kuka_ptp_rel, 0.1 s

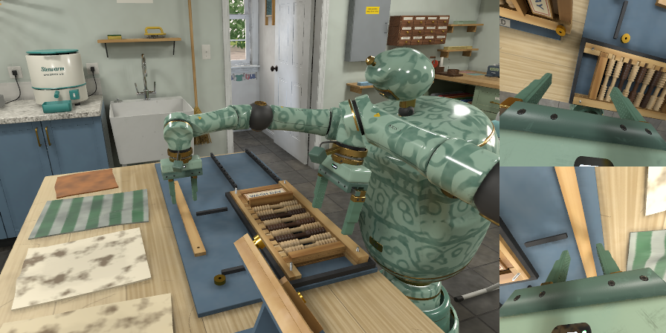R joints 112 22 -99 48 -116 111 -100, 673 -233 944, 0 -1 -100, 100 0 0, 50. L joints 128 45 -85 126 144 -117 122, 422 162 1043, 20 0 -98, 0 -100 0, 110. Torso joints 222. Base. Camera 803 748 1420, -30 -88 -37, -94 33 -1

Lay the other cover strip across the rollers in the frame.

R: PTP_REL {A1 -0.10, A2 0.12, A3 0.03, A4 0.19, A5 -0.02, A6 -0.14, A7 0.14}
